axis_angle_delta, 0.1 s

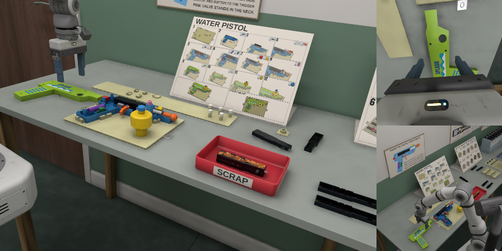R 477 181 64, 0 -1 -100, -99 -13 0, 80. Base. Camera -129 -692 397, 75 49 -44, 57 -82 8

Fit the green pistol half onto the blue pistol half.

position: 0.0 0.6 -1.4; rotation: 0.92 0.39 0.00 0.4
base: 0.0 0.0 0.0
